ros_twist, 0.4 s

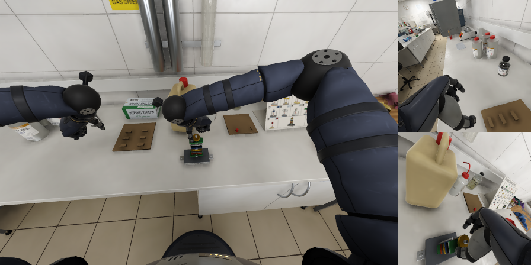R 503 0 153, 0 0 -100, 80 -61 0, 30, tips 12 13 125, 15 71 125, 6 44 74, -10 40 66, -21 39 59. L 495 400 202, 39 7 -92, 17 -98 0, 39, tips 15 -9 124, 15 -84 125, 7 -44 74, -10 -40 66, -21 -39 60. Base. Camera 127 -1 562, 68 -2 -73, -3 -100 0

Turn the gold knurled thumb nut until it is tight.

right_twist: {linear: {x: -0.047, y: 0.062, z: 0.000}, angular: {x: 0.00, y: 0.00, z: 0.00}}
right_gripper: {position: 0.018}
right_thumb: {thumb_x: 0.000, thumb_y: 0.004, thumb_z: -0.001}
right_index: {index_x: 0.000, index_y: 0.000, index_z: 0.000}
right_middle: {middle_x: 0.000, middle_y: 0.000, middle_z: 0.000}
right_ring: {ring_x: 0.000, ring_y: 0.000, ring_z: 0.000}
right_little: {little_x: 0.000, little_y: 0.000, little_z: 0.000}
left_twist: {linear: {x: 0.000, y: 0.000, z: 0.000}, angular: {x: 0.00, y: 0.00, z: 0.00}}
left_gripper: {position: 0.039}
left_thumb: {thumb_x: 0.000, thumb_y: 0.000, thumb_z: 0.000}
left_index: {index_x: 0.000, index_y: 0.000, index_z: 0.000}
left_middle: {middle_x: 0.000, middle_y: 0.000, middle_z: 0.000}
left_ring: {ring_x: 0.000, ring_y: 0.000, ring_z: 0.000}
left_little: {little_x: 0.000, little_y: 0.000, little_z: 0.000}
cmd_vel: {linear: {x: 0.001, y: 0.000}, angular: {z: 0.001}}
